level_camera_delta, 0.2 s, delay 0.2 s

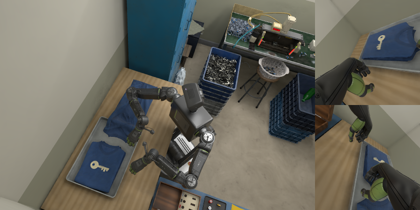R -29 1553 630, 0 100 0, -60 0 -80, 30, tips 14 24 124, 21 69 125, 4 69 125, -13 70 121, -27 72 109. L -10 1540 438, -1 100 -1, 92 1 39, 29, tips 15 -25 124, 21 -69 125, 4 -69 125, -13 -70 122, -28 -72 110. Base. Camera 2490, 8 84 53, 100 -9 0

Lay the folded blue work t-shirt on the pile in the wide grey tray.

R450503532500503500502t500499500i500501500m500501500r500501500l500500500 L497503525500496500503t500502500i500499500m500498500r500499500l500499500 B500500500
